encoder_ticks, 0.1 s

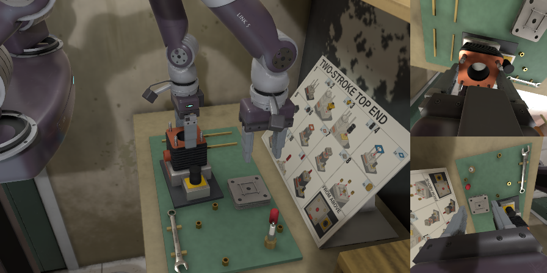R joints -5 39 26 72 0 42 -85, 528 -149 219, 0 0 -100, -100 0 0, 55. L joints -22 34 33 95 0 17 27, 399 54 149, 0 0 -100, 9 -100 0, 86. Torso joints 859. Base. Camera 291 -697 677, 17 80 -58, 98 -21 0
1993,2494,2345,2870,2052,2527,1077,55,1801,2437,2429,3130,2046,2243,2357,86,859,0,0,2048

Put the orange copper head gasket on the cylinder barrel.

1993,2494,2346,2871,2052,2527,1077,55,1801,2446,2433,3125,2046,2234,2357,84,859,0,0,2048
